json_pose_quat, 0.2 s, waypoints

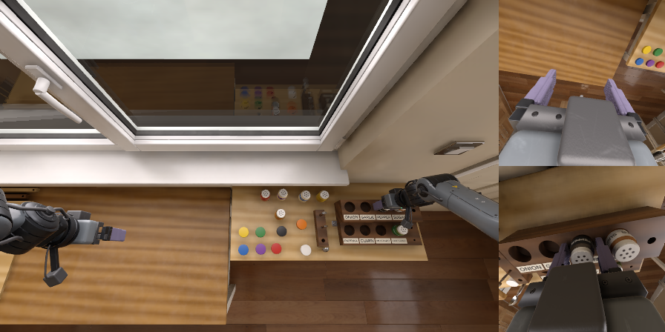R 389 -549 90, 0 0 -100, 1 -100 0, 52. L 254 388 386, 0 0 -100, 0 -100 0, 94. Base. Head 0 69. Camera 216 0 987, 36 0 -93, 0 -100 0
{"right": {"position": [0.389, -0.549, 0.090], "rotation": [0.001, -1.000, -0.004, 0.001], "gripper": 0.052}, "left": {"position": [0.254, 0.388, 0.386], "rotation": [0.000, 1.000, 0.000, 0.000], "gripper": 0.094}, "base": [0.000, 0.000, 0.000], "head": [0.002, 1.200]}

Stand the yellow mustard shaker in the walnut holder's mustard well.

{"right": {"position": [0.389, -0.547, 0.116], "rotation": [0.001, -1.000, -0.006, -0.001]}}
